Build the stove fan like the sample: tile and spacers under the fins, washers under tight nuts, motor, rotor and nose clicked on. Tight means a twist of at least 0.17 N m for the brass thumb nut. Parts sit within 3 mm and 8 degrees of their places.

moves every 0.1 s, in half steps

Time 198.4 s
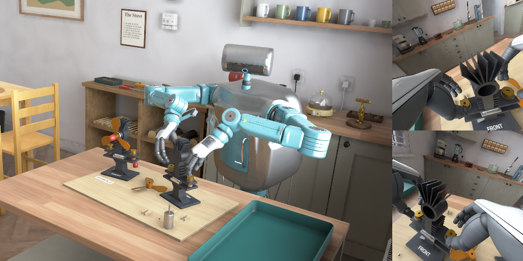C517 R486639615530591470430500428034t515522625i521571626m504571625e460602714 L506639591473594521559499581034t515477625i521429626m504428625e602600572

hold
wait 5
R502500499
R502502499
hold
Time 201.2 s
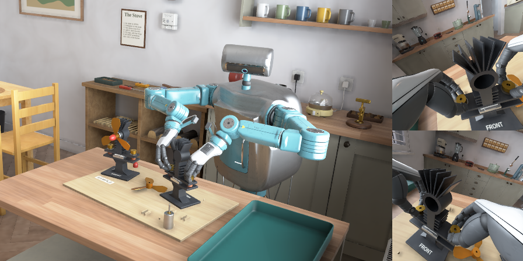C517 R487645614530591470429500429020t516531624i521563626m504568625e461606713 L506645592472594520559500581018t515470624i521437626m504437624e601601572

Rt501514495i500490496 Li499514495
Rt501513496i499492497 Li499515495
R499500498500496500500t501514495i499491497m500493498 L501498497500496500500
R496500491500490500500t501516495i499490497 L505498496500490500500
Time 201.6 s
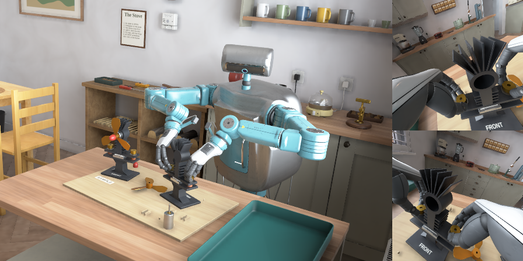C517 R487645613530591471431500428019t516531624i521562625m504568625e461606713 L506645591472594520558500582016t515469624i521437626m504439624e601601572

R492500486502484499500t501514495i500491497 L507498495500486500500
R491500482502482499500t500513496i500493498m500495498 L507500495500484500500
R493500481500482500500t500515495i500492497m500494498 L507500495500482500500
R493500483500484500500t501517494i499491497 L507498497500482500500
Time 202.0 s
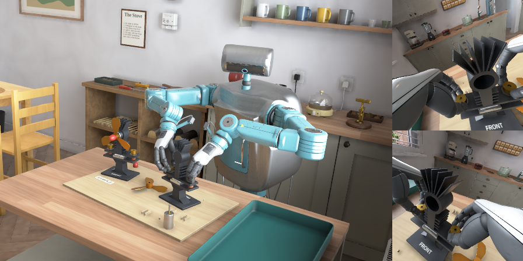C517 R486645610534591475440500420019t516530624i521561625m504567625e461606712 L507645590470594516547500588016t516469624i521437626m504439624e600601572

R493500483499484498500t500512497i499495499m501495499 L507498497500484500500
R493500481499484498500 L507498497500484500500
R494500485500486500500t500506498i500497499m500497499 L506498498500486500500t501490498i500508498m500501500
Rt500501500i500500499m499500500 Lt499500500i500501500m500501500
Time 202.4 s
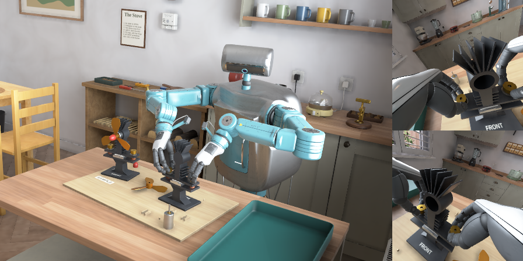C517 R485645607536591479449500414020t516529624i521561625m504567625e463607710 L508645590468594513538500593017t515469624i522436626m504439624e598601572

Rt500499500i500501500m499501500 Lt500501500i500499500m500499500
Rt500499500i500502500m500503500 Lt500501500i500499500m500498500
Rt500499500i500502500m500503500 Lt500502500i500498500m500497500
Rm500501500 Lt500502500i500498500m500497500
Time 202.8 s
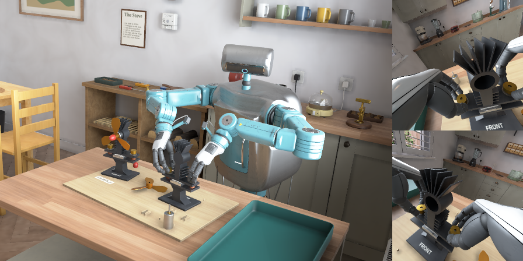C517 R485645607536591479449500414024t516527624i521563625m504570625e463607709 L508645590468594513538500593022t515472625i522433626m504437624e597601572

Rm500499500 Lt500504499i499496499m500496500
Rt500500499 Lt500503500m500496501
Li500499499m500496501
hold
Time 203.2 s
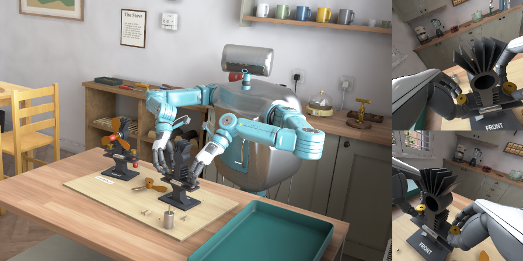C517 R485645607536591479449500414024t516527623i521564625m504568625e463607709 L508645590468594513538500593029t515475624i521431625m504432625e597601572

hold
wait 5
R500498500500470500500e502492499 L499502498502516499500
R499498498500438500500 L497502497502532499500
R499496496498428501500t499499501i500500501m500498500 L497500497500536500500t500497500i500501500m500502500
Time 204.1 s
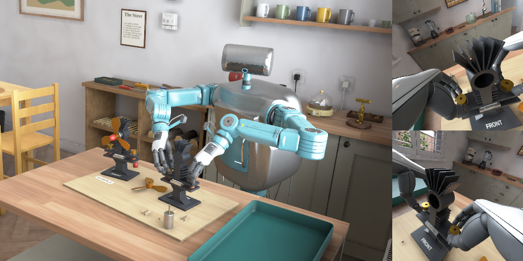C517 R485645607540591487468501405024t516527623i521564625m504568625e463607708 L508645590470594517547499588029t515475625i521431625m504431625e601601572

R501500497497450499500t499502501i500497501m500496500 L497500497500524500500t500494500i500504500m500505500
R500500500m500496500 L499500498500510500500t500494500
Rt500504500m500496500 Lt500499500i500504500m500505500
R501502502501504502500t500502500i500497499m501500500 Li500504500
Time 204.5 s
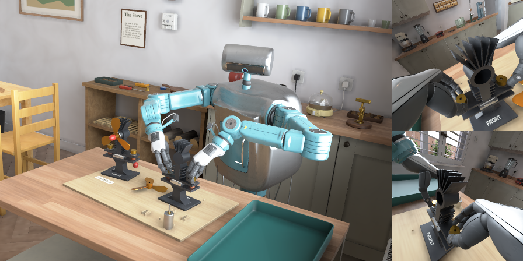C517 R485645607542590495489500401020t515528624i521563626m504564625e466609705 L508645590472594520557500582021t515472625i521435625m504436625e603602572

R499504503503528501500t501507498i500493497m501499499 L499502498500502500500t500496499i500501500m501500500
R500504504502556499500t501512497i499490497m500497499 L500502500t501490497i500503499m500500499
R503506507500572500500t501514496i499489497m500496499e482488526 L500504500t501486496i499505498m500502499
R502504506500580500500t502515495i499488496e495502509 Li499506498
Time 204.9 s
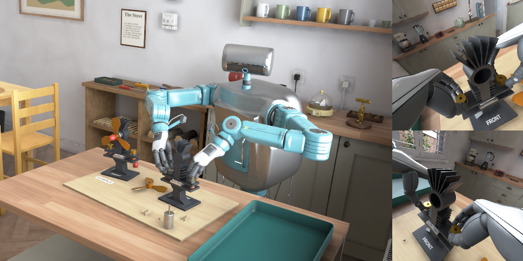C517 R486645607538591483458500409017t515531624i521562626m504564625e463606710 L508646590472594520558500582019t516470624i521436625m504437625e604602572

R501504504500586500500t502515495i499487495m500494498 Lt500487497i499507498m500504499
R500504506500592500500t503514495i499487495m500493497 Lt501485496i500509498
R500504506502604499500i499489496m500492497 Lt501483495i500510497m500504498
R500504504502608499500t504511497i499493498m500493498e557490422 Lt500487496i499509497
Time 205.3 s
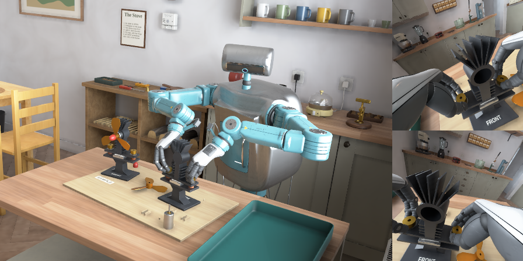C517 R486645607520590462412500453015t512532623i521558624m505566625e467606703 L507646590472594520558500582017t516468624i522435625m504438625e603602572

R500500504501574502500t502504499i500499499m500498499 L503500497t500496499i499503499m500501500
R498498505501524502500t497499500i500505501m500501500 L503498497t500501500i499500500m500499501
R491498504502460499500t498498500i501506501m500502500 Lt500502500i499499500m500498501
R490500502504412499500t498498500i500505501m500502500 L502498499t499502500i500499500m500496500
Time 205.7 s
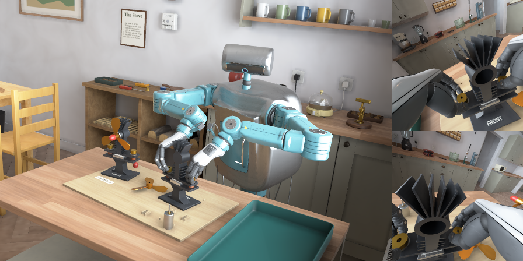C517 R486645607512590459404500471017t514531623i521559624m505566625e470606699 L508645589472594520558500582021t517471624i521434626m504438625e604602572

R492500501502398499500t498498500i500504501m500503501e449504574 Lt499502500i500498500m500496500
R494500500500404500500t498498499i500504500m500503500e467492552 Lt499503500i500497500m500496500
R492498497500410500500t497499499m500501500 Li500498500m500497500
R493498494499416498500 Li500500499
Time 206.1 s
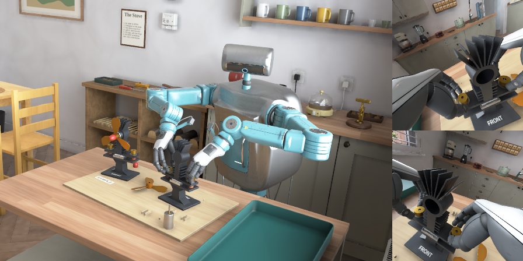C517 R486645608535591478444501417025t513526623i521564625m505569625e463605710 L508645589472594520558500582027t516474624i521431626m504433625e604602572

R493498494499420498500t498501500 L500500500500498500500t500501500i500501500m500499500
R495498493497428499500t501498501i500500501m499497500 Lt499496500i500503500m500503501
R500498496497454499500t502499501i500498501m499495500 Lt499495500i500504500m500504500
R501498497497482499500i500497501m500495500 Lt500495500i500505500m500505500
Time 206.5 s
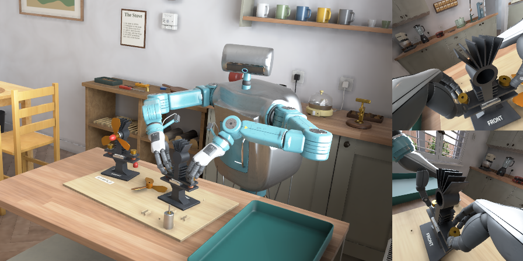C517 R485645607542591495488501401027t514523624i522564625m504566625e466610705 L508645589472594520557500582023t515471624i521434625m504434625e604602572

Rm500495500 Lt500496500i500505500m500504500
R500500500500508500500t501504499i499499499m500500499 Lt500497499i500502499m500501500
R501502502500536500500t502511498i499495498m500500499 L500502500500502500500t501492497i500505498m500501499
R501504504500560500500t502517496i499491497m500498499 L500504500t502487495i499508497m500502498
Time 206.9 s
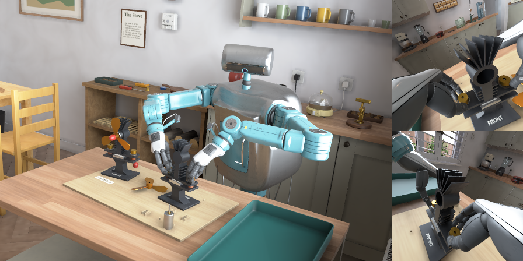C517 R485645607541591492479500402022t514525624i521560625m504563624e464609707 L508645589472594520557500582018t515469624i521435625m504438625e604602572

R504502505500572500500t502519495i500491497m500496499 L500504500i499509497
R505504502502580499500t504519495i500491497m500493498 Lt502489497i500510497m500502499
R505504502499586498500
R503504503500590500500t503516496m501489496 Lt501495499i500506499m500499501
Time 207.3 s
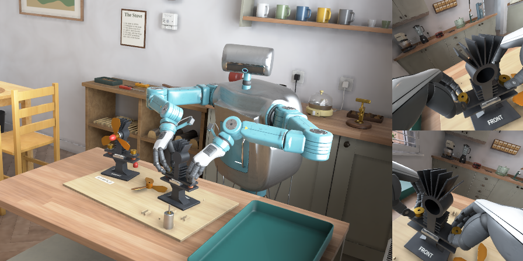C517 R486645607531591471431500428017t514530623i521557624m504567626e463604709 L508646589472594520558500582015t515467623i522435625m504440623e604602572

R503502503500602500500 L498502501500502500500t501494499
R503500503500604500500t501509498i500497499m500491497 Lt501495499i499505499m500500501
R505498502500568500500t498499500i500503501m499499500 L500498500t500499500i500501500m500501500
R503496503t497492501i500506502m499504501 L500496500t500502500i500498500m500500499
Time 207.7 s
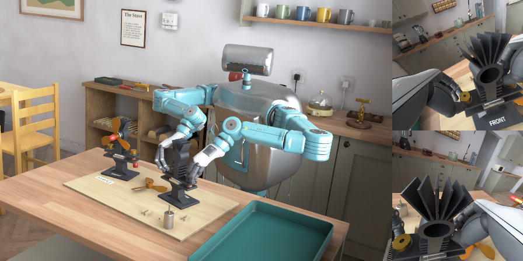C517 R485645607507590458402499482005t517538622i521552622m504563625e472604696 L508646589472594520558500581013t515466623i521436625m504440624e604602572

R501496502t498490501i500506501m500506501 Lt500503500i501497500m500499499
Rt499492501i500508501m500506500 Lt500503500i500496500m500497500
Rt500495501i500510501m500503499 Lt500503500i500496500m500497500
Ri500509501m500501499 Lt500505501i500498500m500495501
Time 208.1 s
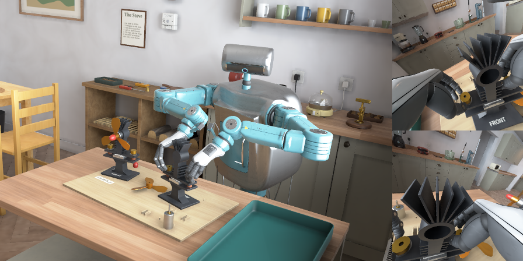C517 R485645607507591458401500484024t515527623i521562624m504570626e473603696 L508645589472594520558500581020t515470623i521432625m504437624e604602572

Ri500506501 Lm500495501
Rt500499501m500499500 Lt500504500m500496501
Lt500502500
hold
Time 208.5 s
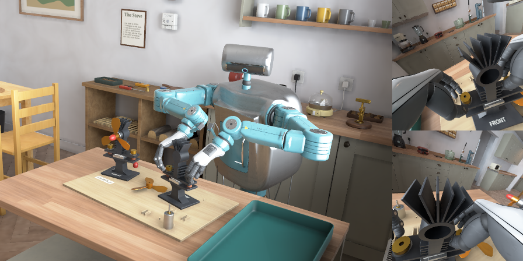C517 R485645607507591458401500484029t514525624i521568625m504569625e473603696 L508645589472594520558500581028t515474624i522431625m504432625e604602572

Rt501499500i500501500 L500498500t501502500i499499500m500498500
R500490500t501497500i500503500m500503500 L500488500t501503500i499497500m500496500
R500472500 L500470500
R500466500500498500500m500502500 L498466501500504500500
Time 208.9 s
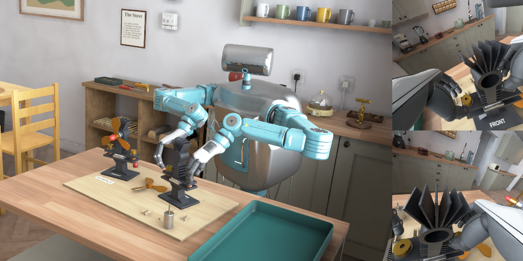C517 R485641607507591458401500484033t514523624i521571625m504571625e473602696 L508641589472594520559500581034t515477624i521429625m504429625e604601572

R501474502500492500500t501498500e493482509 L494474502500510500500
R499486503500482500500t501498500e484488519 L493486503500514500500
R497496508500474500500t501498500e477496528 L493492503500514500500
R496500512499470498500t500499500 L495496504500510500500
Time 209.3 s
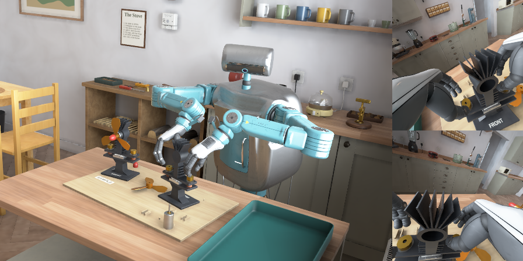C517 R485639609512591460405500470035t515521624i521571625m504572625e470600699 L506639590474594523566500575034t515477624i521428625m504428625e604600572

R495500515499466498500t500501500
R495498515500464500500t500501500
R496498512500466500500
R497496510500470500500
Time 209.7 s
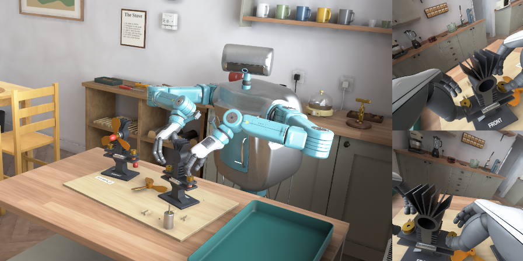C517 R485638611522591464415500448034t515522624i521571625m504572625e464601707 L506639590475594523566500575034t515477624i521428625m504428625e604600572

R497498510499476498500
R498500507499480498500
R499504503500486500500
R500504500500490500500
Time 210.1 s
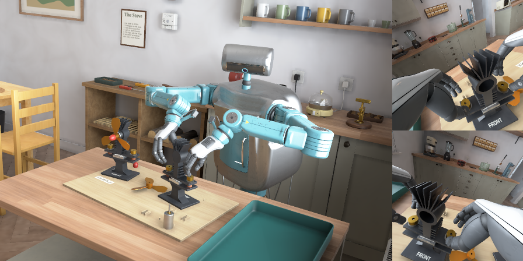C517 R485639613527591467422500437034t515522624i521571625m504572625e462602711 L506639590475594523566500575034t515477624i521428625m504428625e604600572

hold
hold
hold
hold
R501516497t500501500i500501500 L498516501i500499500m500499500
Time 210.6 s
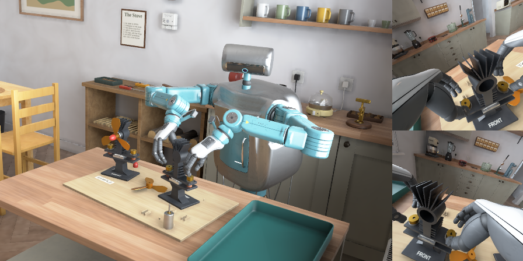C517 R485639613528590467423500436034t515522624i521571625m504572625e461603712 L506639590474594523566500575034t515477624i521428625m504428625e604600572

R503530497503500501500t500506499i500498500m500498500e502508495 L494532502t500494499i500503500m500501500
R504534494t500501500i500499500m500499500e503508492 L495534504t500499500i500501500
R502522495t500505499i500497499m500498499 L497526503t500493499i500504499m500502500
R502512499t500498500i500500501m500501500 L499514503t500502501i500500501
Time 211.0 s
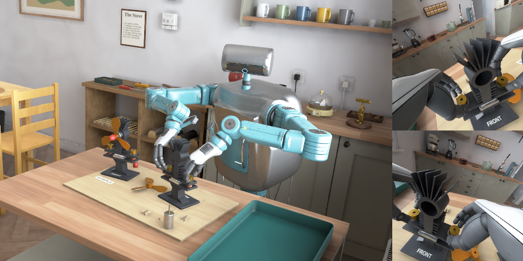C517 R485645612527591468423501436028t515526624i521569625m504570625e462605711 L505645591475594523566500575028t515473623i521431625m504429625e603602572

R502504499m500501500 Li500499501
Ri500501501 Lt500504501
hold
hold
R501500502498526501500t500501500i500497499 L500498500500526500500t500499500i500502500m500501501e518492502
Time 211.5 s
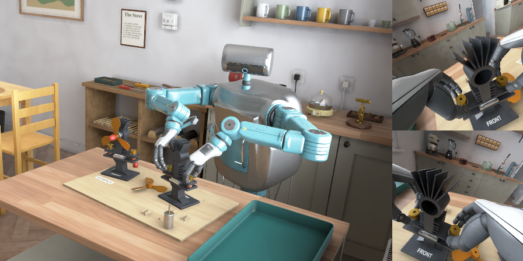C517 R485645612527591468423501436032t515524624i521570626m504571625e462605711 L505645591475594523566500575032t515477625i521430626m504430625e603602572

R501500502498548501500t500507499i500493498m500498499 L497498499502548499500t500496500i500504500m500502501
R504498500498538501500t500504501i500494500m500495501 L499498496500538500500t500494500i500506500m500507500
R502500499500516500500t500507501m500501501 L499500498t500495500i500507500m500506500
Rt500501500i500499500m500501500 L500500500500504500500t500495500i500507500m500506500
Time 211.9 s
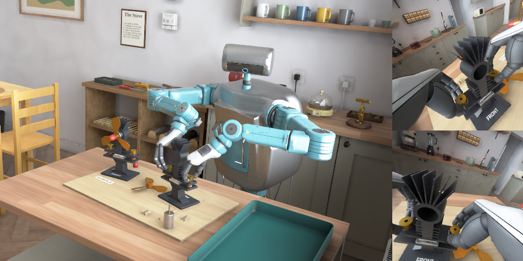C517 R485645612519591462410500456023t515529625i521565626m504568626e465605706 L505645591481594528582499557022t515472625i521435626m504435625e606601572

Rt501509497i500494498m500498499 Lt500499500i500502500m500502500
R500502500t501510496i500494497m500496498 L500502500t501490497i500507497m500502498
R500504500500504500500t500506498i500496498m500498499 L500504500500504500500t502481493i500514494m501505497
R501504502500524500500t500508498i500493499m500497500 L498504501500524500500t503474490i499518493m501507497
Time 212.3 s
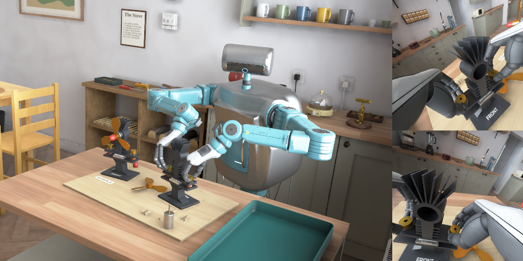C517 R485645612518591462410500457019t516531623i521564624m504566624e465605706 L505645591481594529583499556017t515470624i521437625m504438624e606602572

R503504501500546500500 L497504499500546500500t502479492i499516494m500505498
R503504501500558500500t501510498i499492498m500497500e538496449 L497502499500556500500t501485495i499513496m500503499
R503504501500556500500t503512497i499490497m500498499 L497502499500556500500t501483494i500514495
R500504500502536499500t504515496i499489496m500497499 L498502501501536502500t501481494i499516495m500503499
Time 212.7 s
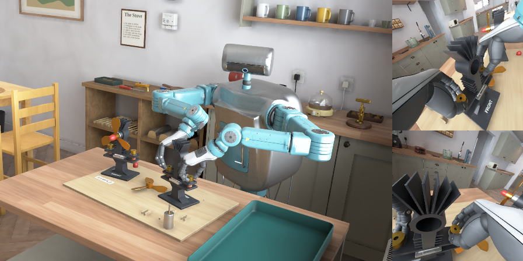C517 R486645612504590457400500491018t514531623i522563625m504565624e472605697 L505645591492594534597499524016t517469624i521437625m504440624e605602572

R498504501502516499500t503512496i499491497 L501502502500516500500t500484495i499513496
R499500503t500503499i500498499m500499500 L501498502t500495499i500504499m500501500
R499498503t499499500i500502500m500501500 L501498502499500498500t500501500i501500500m500499500
Rt499498500i500503500m500502500 L500498500500498500500t500501500i500499500m500498500
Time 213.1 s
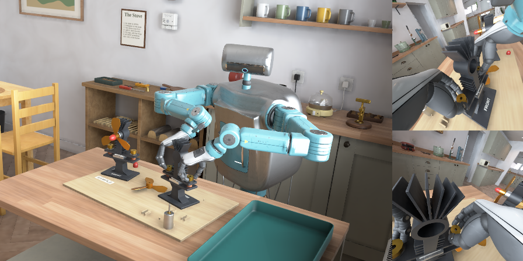C517 R486645612501591458400500498019t514530624i522563625m504565624e473605695 L505645591495594534599499517018t517470624i521436626m504439624e604602572

Rt499498500i500503500m500503500 Lt500502500i500498500m500498500
R498498501500498500500t499498500i500503501 Lt500502500i500498500m500497500
L500498500t500503500i500497500m500497500
R500500500i500501500 Lm500497500
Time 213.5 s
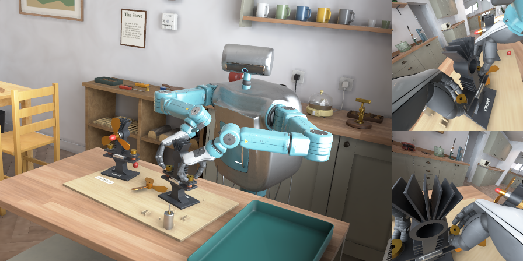C517 R485645612502591458400500497025t513527624i522567626m504568624e473605696 L505645591494594534598499518024t517473624i521433626m504436624e604602572

Lt499502500m500497501
Lm500497501
Rt501499500i500502500m500500501 Lt499501500
Rt501498500m500501501 Lt499501500
R498500501501482502500 L501500502500482500500m500499500
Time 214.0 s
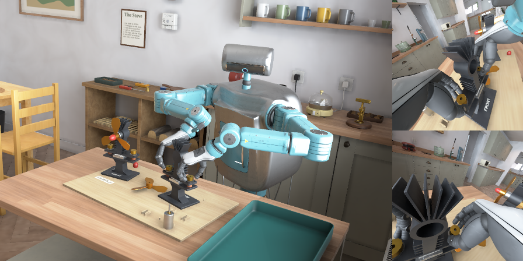C517 R485645612502591458400500496027t514526624i522568625m504568625e473605696 L505645591494594534598499519028t516475624i521431626m504432625e604602572

R498500501501452502500i499501500 L503502503499450498500
R496500501500428500500t501499500e450498565 L503502503499428498500i500502499
R496500501500440500500t501505500i500495500m500495500 L501500504499440503500t499496500i500507499m500504500
R497500499500470500500t501509500i500491500 L500498500499470503500i500505500
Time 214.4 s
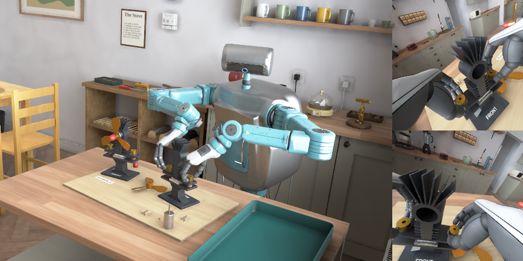C517 R485645612517591462410499457023t515528624i521566625m504566625e465604705 L505645592481594528583500556024t515473624i521435625m504434625e606602572

Rt500503501i500496500m500495500 Lt500496500i500504500m500504500
Rt500497500i500501500m500495500 Lt500496500i500499500m500504500
Rt501504499i500496499m500499500 Lt500501500m500504500
R502502499t502515496i499489497m500496498 L499502498t500499500i500502500m500499500
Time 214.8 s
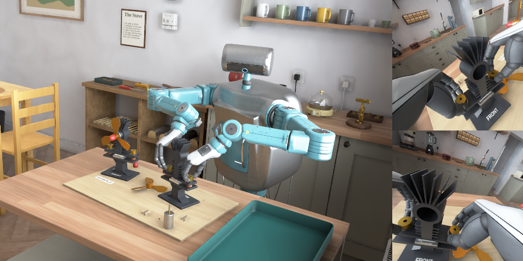C517 R485645612518591462410500456019t515529624i521564625m504563625e465605706 L505645591481594528582500557021t515472624i521434626m504437625e606602572

R503504501500516500500t503524493i499483495m500494497 L499504498500514500500t501490497i499510498m501502499
R503506501500538500500t503524491i499483494m500492496 L498506501500538500500t502481494i499514496m501504498
R504506500500554500500t503524491i499482494m501492497 L497504499500554500500t501489497i500507498m500502499
R504506499500560500500i499482493e542498447 L497504497502560499500t500488497i500509497m500503499
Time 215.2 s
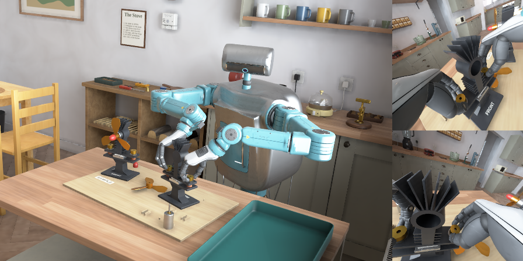C517 R486645612507591458402500482015t512532623i522563625m504563625e469605701 L505646591489594532595500532017t518470624i521437626m504438624e606602572

R502506499500546500500m501491497 L497502499501546502500t498485495i499511496m500503499
R500506500500524500500t507522493i498483494 L500502500501522502500t498483494i499512496
R498504501t504511497i499492497m500495498 L500500500500506500500t498492498i500506499m500501500
R498500501t501500500i500501500m500499500 L500498500t500501500i501500500m500499500
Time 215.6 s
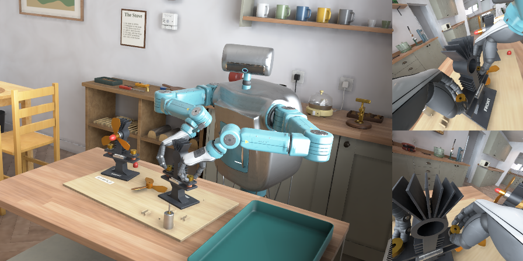C517 R486645612501590457400500497016t511532623i522563625m505564625e473605695 L505646591494594534598500518017t519470624i521436626m504439624e604603572

Rt501499500i500501500m500501500 L500496500t500502500i500499500m500498500
Rt501499500i500502500m500501500 Lt500502500i500499500m500498500
Rt501499500i500502500m500502500 Lt500502500i500498500m500497500
Rt501497500i500503500m500503500 Lt500503500i500497500m500497500
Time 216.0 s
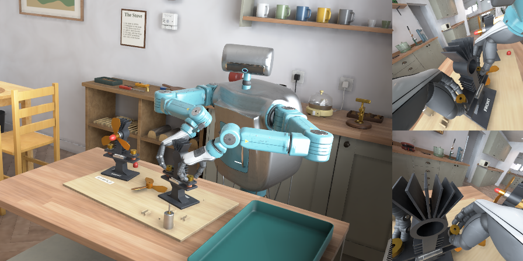C517 R486645612501591458400500498021t511529624i522565626m505566625e473605695 L505645591494594534598500517023t519472624i521434626m504436624e604603572

Rt501496500i500503500m500503500 Lt500502500
Lt498502500i500498500m500498501
Rt501498500i499502500 Lm500498501
Rt502499501m500501500 Lt498501500m500498501
Rt503499501 Lm500498501
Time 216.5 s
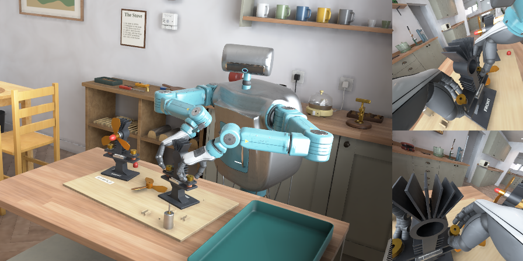C517 R485645612501591458400500498028t513525624i522569626m504568625e473605695 L505645591494594534598500517028t517475624i521431626m504432625e604603572

R500500500500492500500 L500500500500492500500t499501500
R497500499502462499500 L503502501499464498500
R496500500502434499500 L503502503499434498500
R494498500500418500500e447502572 L502500506499418498500
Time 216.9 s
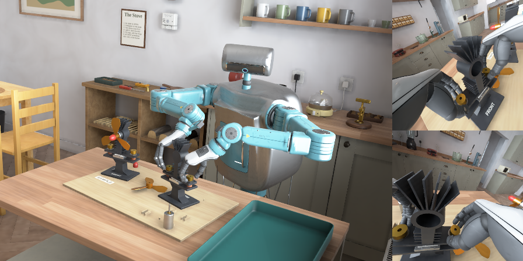C517 R485645612514591461406500466029t515525625i521569626m504568625e468605701 L505645592485594530588499547030t516475624i521431626m504431626e606602572

R495500498499408498500 L503500503500408500500e475520497
R494500496501404497500t500503500i500497500m500499500e465494563 L503500501501404502500t499499500i500503499
R497498497499432498500t500506500i500494500m500496500 L500500500501430502500t499494500i500507499
R497498499497470499500i500494500m500496501 Lt499491501i500506500
